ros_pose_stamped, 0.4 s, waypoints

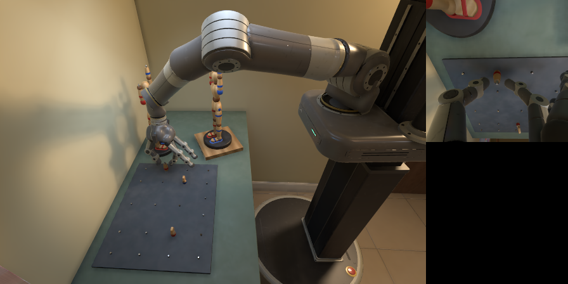R 675 -57 62, 2 17 -98, -99 12 0, 31, tips 0 -28 175, 30 124 157, 0 26 178, -30 125 157. Base. Camera 432 596 692, 4 -77 -63, -100 -2 -4
pose: {position: {x: 0.6750, y: -0.0573, z: 0.0623}, orientation: {x: -0.661, y: 0.745, z: 0.056, w: 0.066}}
gripper: {position: 0.0310}
thumb: {thumb_x: 0.0000, thumb_y: -0.0280, thumb_z: 0.1754}
index: {index_x: 0.0303, index_y: 0.1244, index_z: 0.1566}
middle: {middle_x: 0.0000, middle_y: 0.0264, middle_z: 0.1779}
ring: {ring_x: -0.0303, ring_y: 0.1247, ring_z: 0.1569}
base: {forward: 0.0000, left: 0.0000, turn_left: 0.000}

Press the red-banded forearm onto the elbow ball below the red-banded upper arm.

pose: {position: {x: 0.6752, y: -0.0566, z: 0.0436}, orientation: {x: -0.660, y: 0.746, z: 0.055, w: 0.067}}
gripper: {position: 0.0191}
thumb: {thumb_x: 0.0000, thumb_y: -0.0221, thumb_z: 0.1753}
middle: {middle_x: 0.0000, middle_y: 0.0187, middle_z: 0.1779}
ring: {ring_x: -0.0303, ring_y: 0.1249, ring_z: 0.1572}
